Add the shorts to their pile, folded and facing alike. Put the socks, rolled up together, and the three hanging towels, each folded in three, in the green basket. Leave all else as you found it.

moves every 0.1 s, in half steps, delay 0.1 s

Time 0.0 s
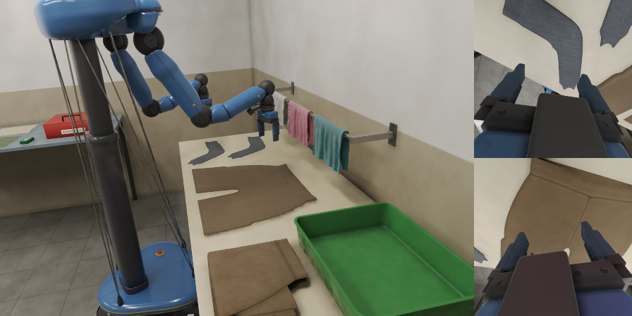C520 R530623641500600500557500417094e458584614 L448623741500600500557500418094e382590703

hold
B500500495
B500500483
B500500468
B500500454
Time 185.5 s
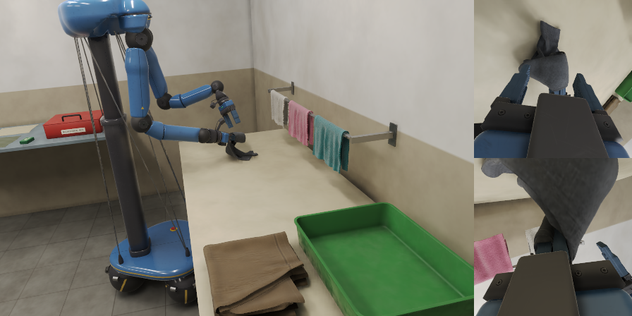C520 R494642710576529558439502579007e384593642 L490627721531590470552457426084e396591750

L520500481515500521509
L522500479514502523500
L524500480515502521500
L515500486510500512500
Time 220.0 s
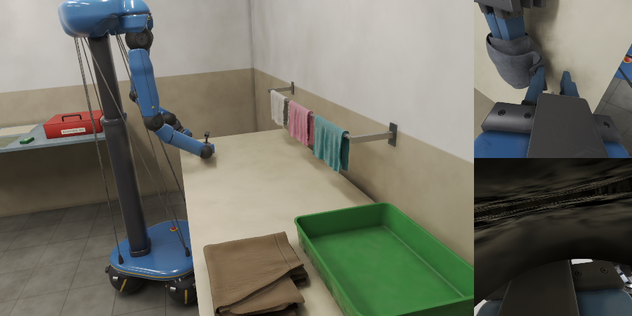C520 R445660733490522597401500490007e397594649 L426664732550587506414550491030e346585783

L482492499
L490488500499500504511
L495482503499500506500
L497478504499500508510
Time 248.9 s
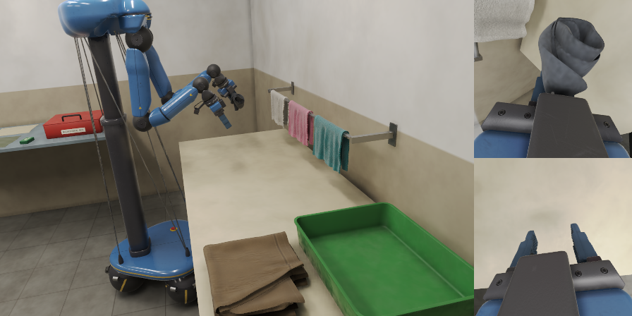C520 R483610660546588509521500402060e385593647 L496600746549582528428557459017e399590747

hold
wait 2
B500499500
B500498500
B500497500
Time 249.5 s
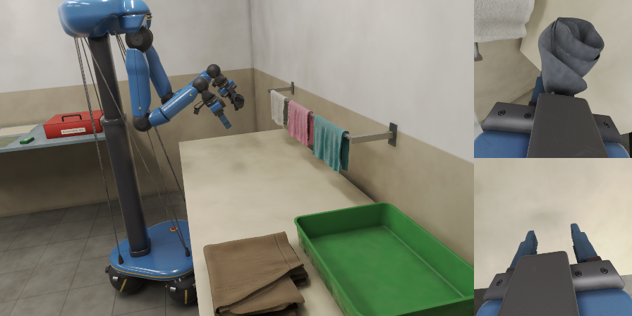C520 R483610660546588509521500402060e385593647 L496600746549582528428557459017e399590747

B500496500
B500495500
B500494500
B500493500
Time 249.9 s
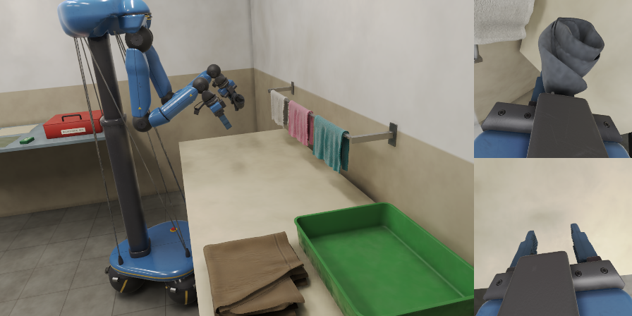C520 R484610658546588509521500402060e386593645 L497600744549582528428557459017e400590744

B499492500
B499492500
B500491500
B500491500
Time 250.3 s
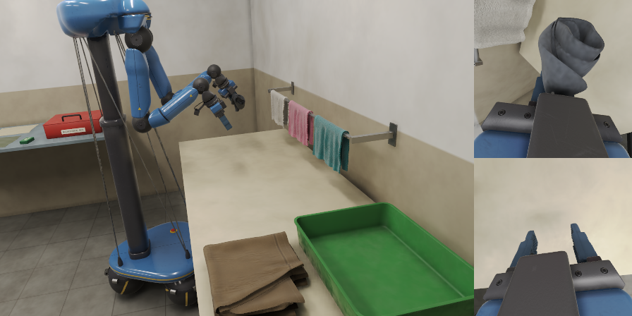C520 R484610654546588509521500402060e386593641 L497600740549582528428557459017e400590741

B500490500
B500490500
B500489500
B499489500
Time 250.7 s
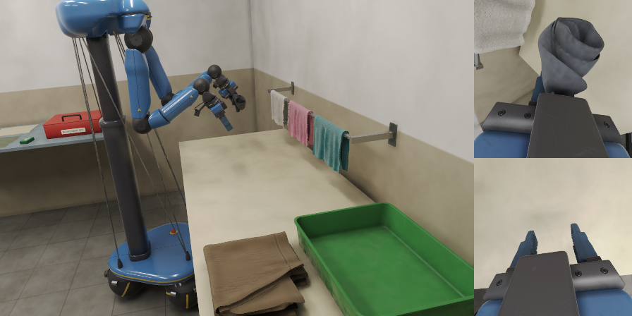C520 R485610650546588509521500402060e387593637 L498601736549582528428557459017e401590736

B499490500
B500490500
B500490500
B500490500
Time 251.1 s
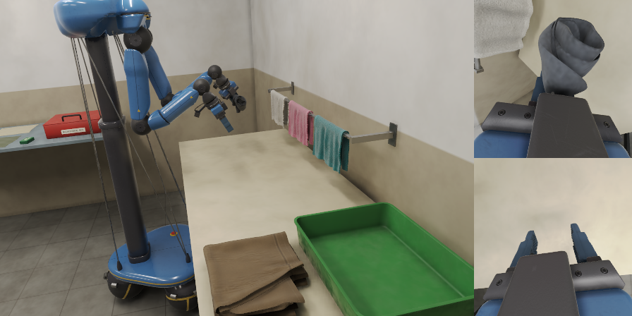C520 R486610645546588509521500402060e388593632 L499600731549582528428557459017e402590732

B500491500
B500491500
B499491500
B499492500
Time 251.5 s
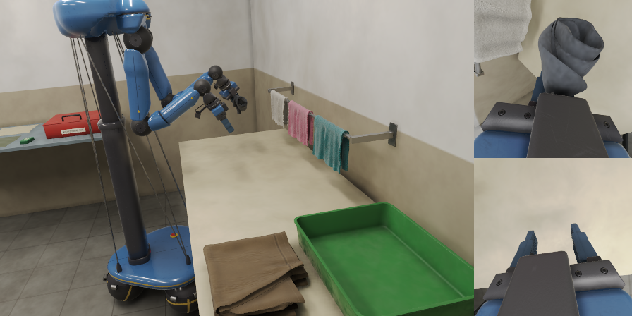C520 R487610641546588509521500402060e389593628 L500601727549582528428557459017e403590728

B500493500
B500494500
B500495500
B500496500
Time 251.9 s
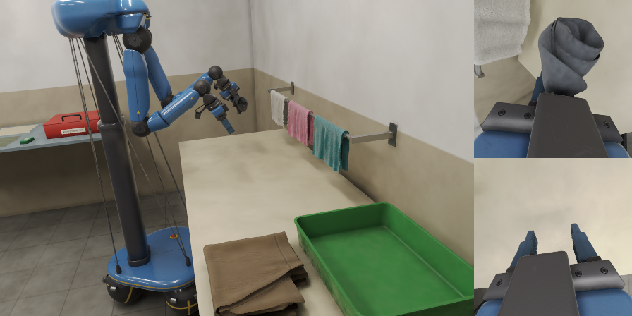C520 R487610638546588509521500402060e389593626 L500600724549582528428557459017e403590725

B500497500
hold
B500499500
hold
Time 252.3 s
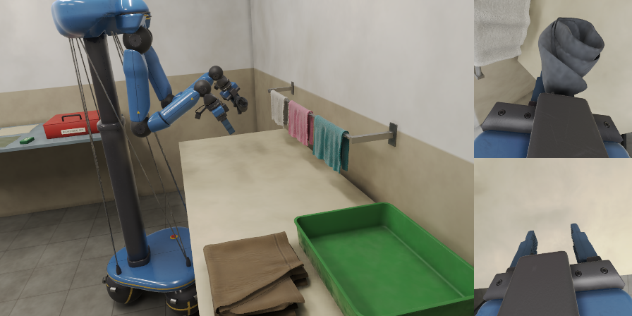C520 R487610637546588509521500402060e389593625 L500600723549582528428557459017e403590724

B500498500
B500497500
B500495500
B500493500
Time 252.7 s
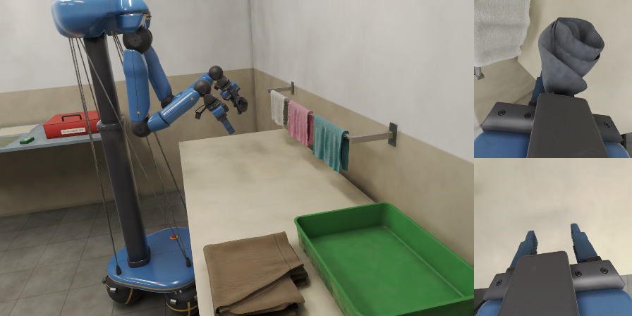C520 R488610637546588509521500402060e389593623 L501600722549582528428557459017e403590723

B500492500
B499491500
B499491500
B500491500
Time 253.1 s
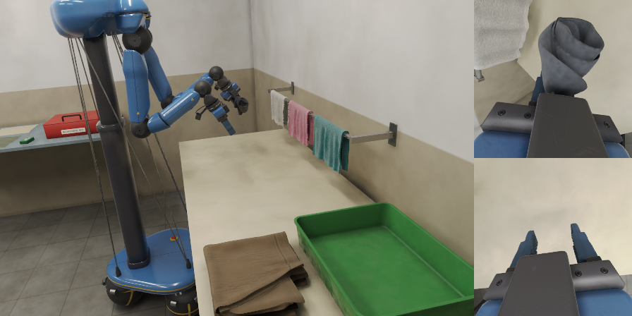C520 R488610632546588509521500402060e390593620 L501600718549582528428557459017e404590719

B500490500
B500490500
B500490501
B500491500
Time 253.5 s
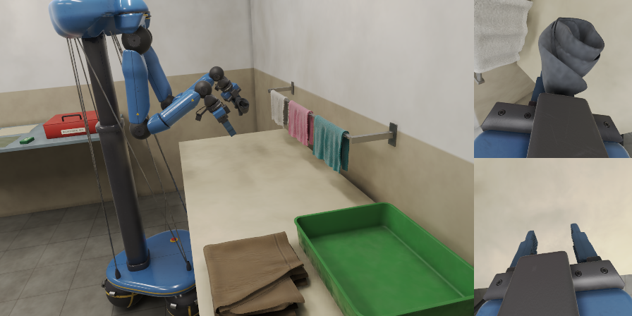C520 R489610628546588509521500402060e391593615 L502600714549582528428557459017e405590715

B499492500
B499493500
B500494500
B500495500
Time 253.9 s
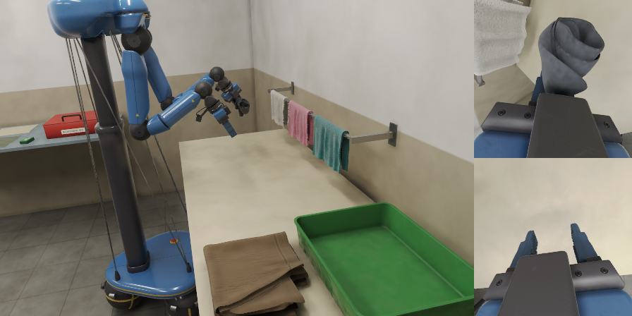C520 R489610625546588510521500402060e392593612 L502600711549582528428557459017e405590712

hold
B500499500
hold
B500499500
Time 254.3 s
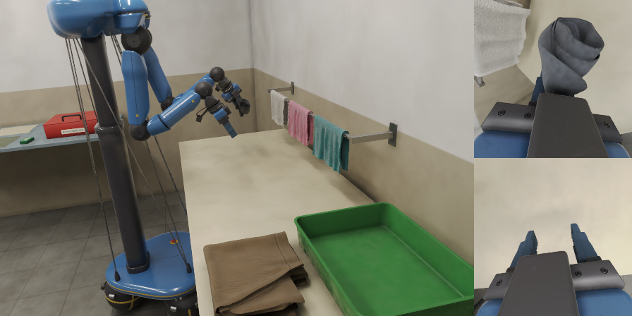C520 R490610624546588510521500402060e392593611 L503600710549582528428557459017e406590711

B500497500
B500496500
L501498496500498498500 B500496500
B500495500
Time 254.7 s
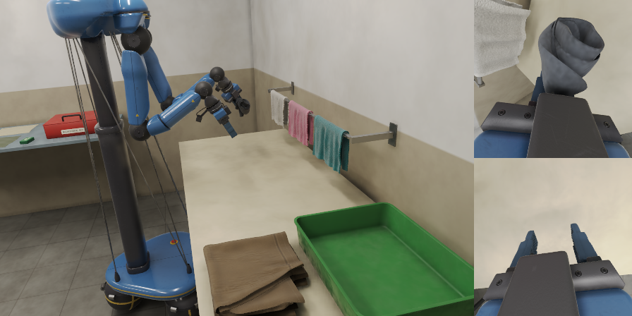C520 R490610623546588509521500402060e392593610 L503600709550582529429557459017e406590710

B500494500
B500493500
B499492500
B499492500
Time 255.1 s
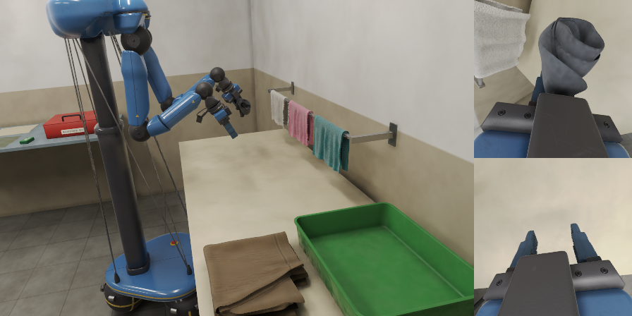C520 R491610620546588509521500402060e392593607 L504600706550582529429557459017e406590707

L498500500500500500500 B500491500
B500491500
B500490500
B500490500
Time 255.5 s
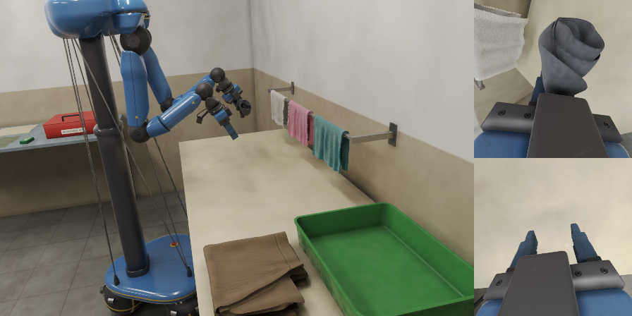C520 R491610616546588509521500402060e393593603 L504601702549582528429557459017e407590703

L500498500 B500489500
B499490500
B499490500
B500489500
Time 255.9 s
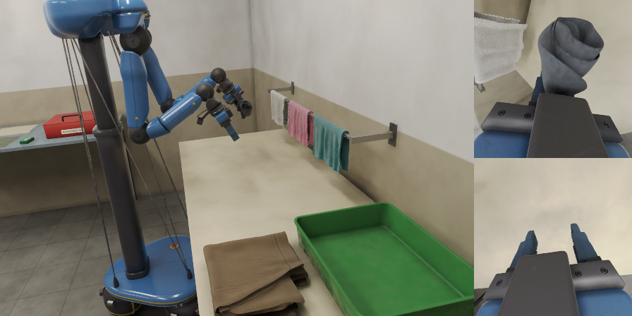C520 R492610611546588510521500402060e394593599 L505600697549582529429557459017e408590698

B500489500
B500490500
B500491500
B500491500
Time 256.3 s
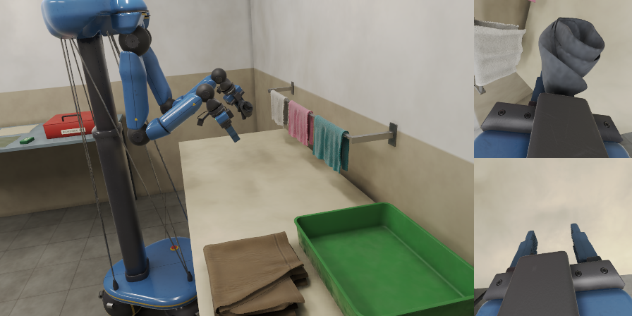C520 R493610607546588510521500402060e395593594 L506600693549582529429557459017e409590694

B499491500
B499492500
B500492500
B500493500
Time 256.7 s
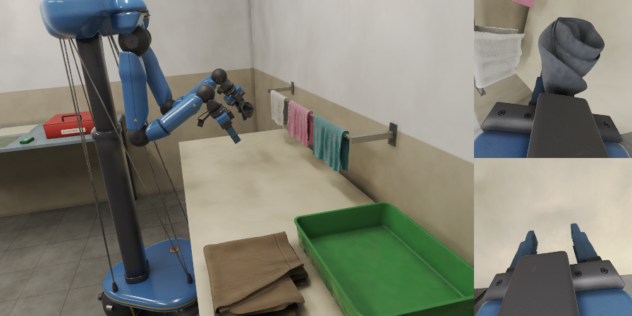C520 R493610603546588509521500402060e396593591 L506600689549582528429557459017e409590690

B500494500
B500495500
B500496500
B500497501
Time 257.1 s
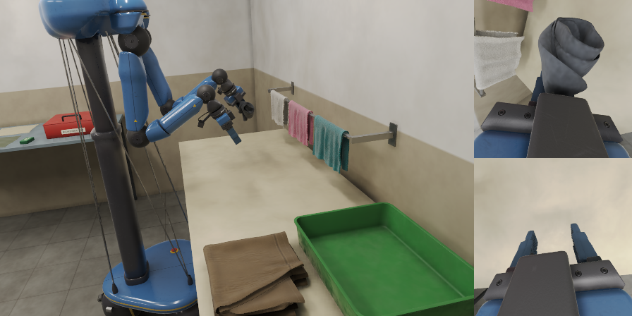C520 R494610601546588510521500402060e396593588 L507600687549582529429557459017e410590688

hold
hold
B500499499
hold
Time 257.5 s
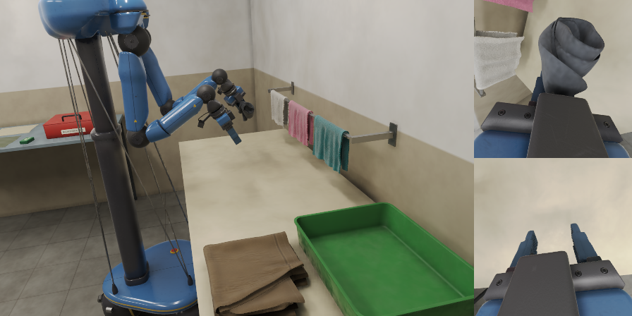C520 R494610601546588509521500402060e396593588 L507600687549582528429557459017e410590688

B500498500
B500497500
B500495500
B499494500
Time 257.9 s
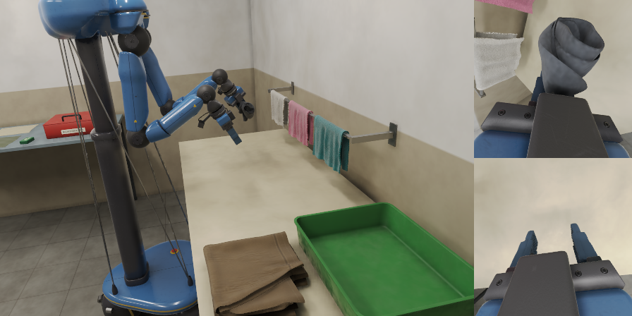C520 R494610600546588509521500402060e396593587 L507600686549582528429557459017e410590686

B499494500
B500493500
B500492500
B500492500
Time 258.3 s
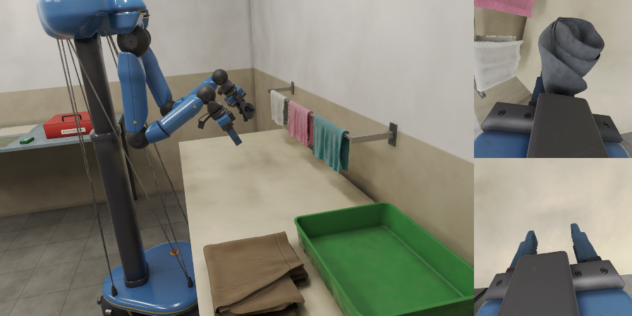C520 R495610596546588509521500402060e397593583 L508600682549582528429557459017e411590683

B500492500
B500491500
B499490500
B499489500
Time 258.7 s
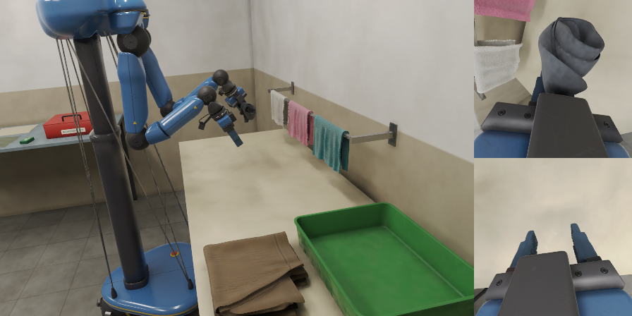C520 R496610593546588509521500402060e398593580 L509600679549582528429557459017e411590679

B500489500
B500489500
B500490500
B500490500
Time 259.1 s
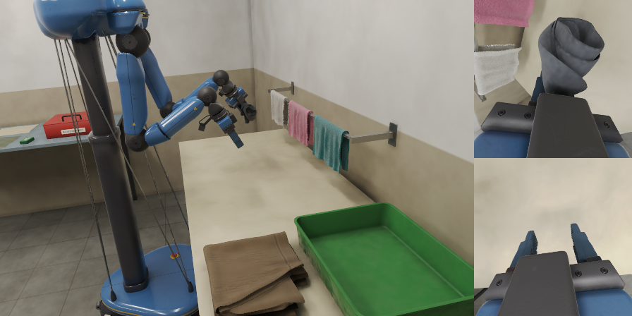C520 R497610588546588510521500402060e398593575 L509600674549582529429557459017e412590675

B500490500
B499490501
B499491501
B500491500
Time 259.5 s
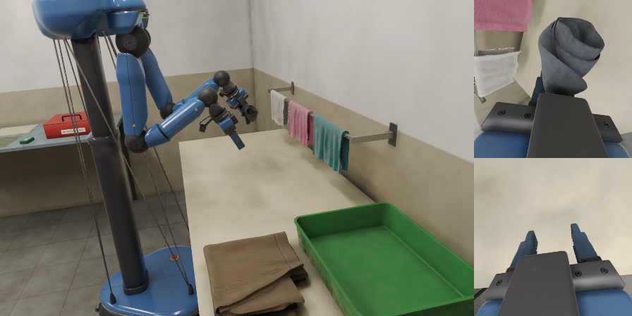C520 R497610584546588510521500402060e399593571 L510600670549582529429557459017e413590670

B500492499
B500492500
B500493500
B500494500
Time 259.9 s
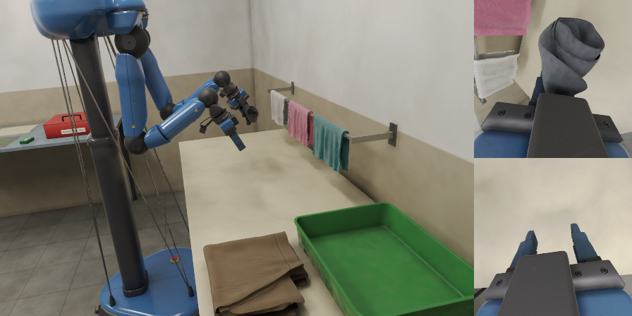C520 R498610580546588510521500402060e400593567 L511600666549582529429557459017e414590667

B500495500
B500496500
B500497500
hold
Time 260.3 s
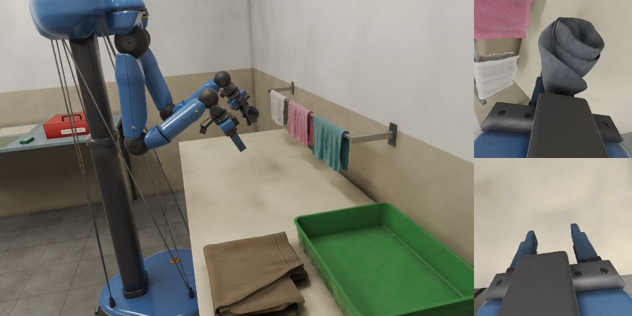C520 R498610578546588510521500402060e400593565 L511600664549582529429557459017e414590665

hold
B500499500
hold
B500498500
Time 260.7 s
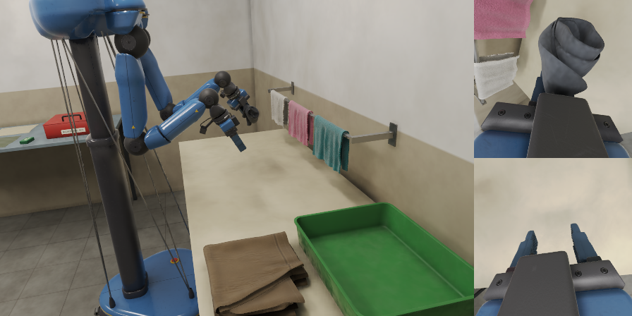C520 R499610578546588509521500402060e400593565 L511600664549582528429557459017e414590665

B500497500
B499495500
B499494500
B500493500
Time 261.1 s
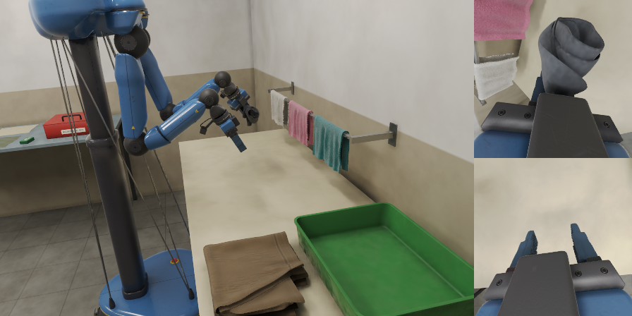C520 R499610576546588509521500402060e401593563 L512600662549582528429557459017e414590663

B500493500
B500493500
B500492500
B500491500
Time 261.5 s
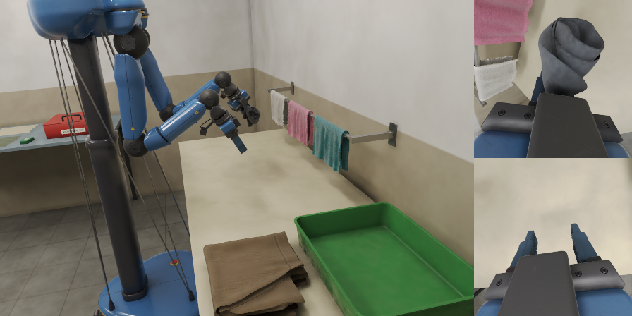C520 R499610573546588510521500402060e401593560 L512600659549582529429557459017e415590660

B500490500
B499490500
B499490500
B500490500
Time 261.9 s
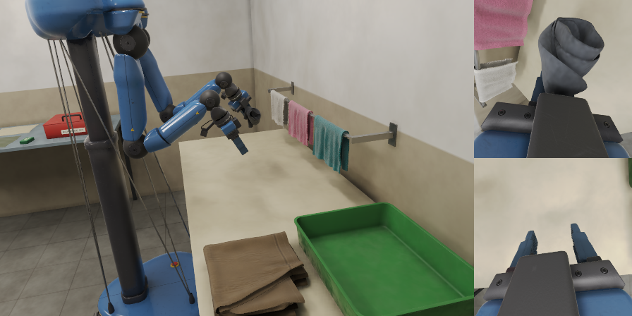C520 R500610569546588510521500402060e402593556 L513600654549582529429557459017e416590655

B500489500
B500489500
B500490500
B500490500
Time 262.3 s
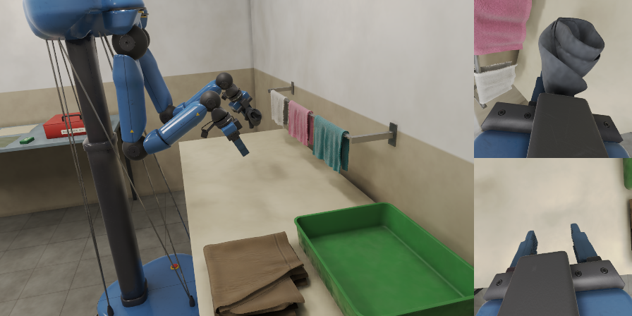C520 R501610564546588510521500402060e403593551 L514600650549582529429557459017e417590651

B499490500
B499490500
B500491500
B500492500
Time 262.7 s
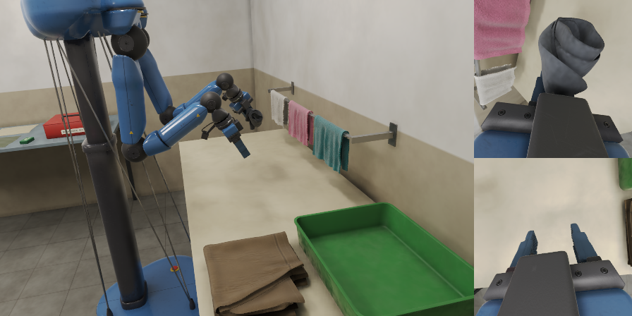C520 R502610560546588510521500402060e404593547 L514600646549582529429557459017e417590647

B500493500
B500494500
B500494500
B500495500
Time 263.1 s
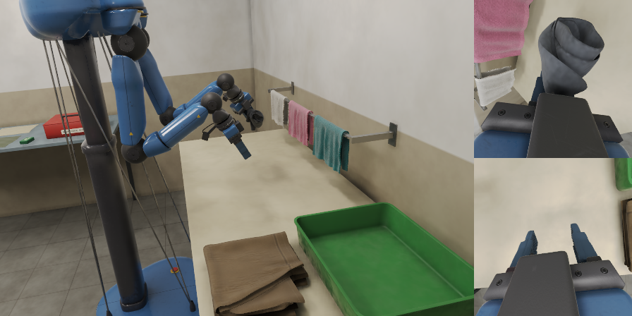C520 R503610557546588510521500402060e404593544 L515600643549582529429557459017e418590644

B500496500
B500497500
hold
hold
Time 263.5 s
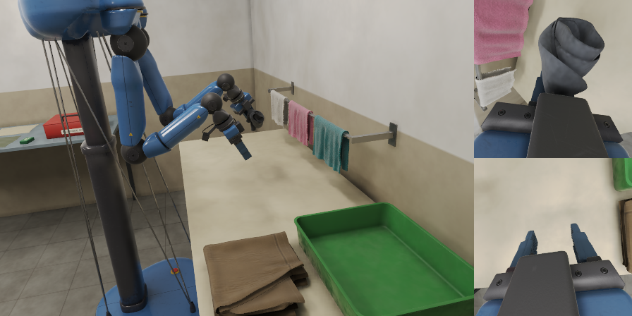C520 R503610556546588510521500402060e405593543 L516600641549582529429557459017e418590642

B500499500
hold
B499498500
B499497500
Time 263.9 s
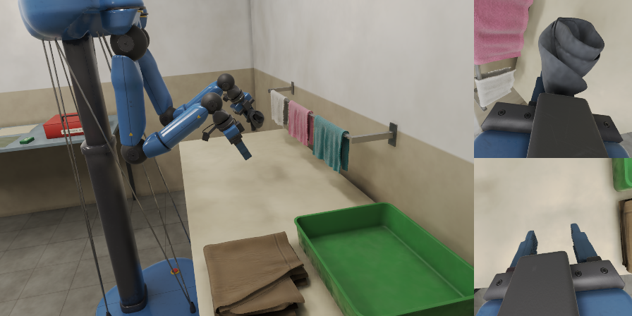C520 R503610555546588509521500402060e405593542 L516600641549582528429557459017e418590642

B500495500
B500494500
B500493500
B500493500
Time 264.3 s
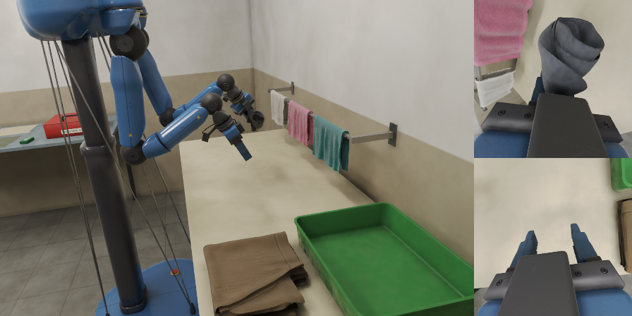C520 R503610553546588510521500402060e405593540 L516600639549582529429557459017e419590640

B500492500
B500492500
B500491500
B500490500
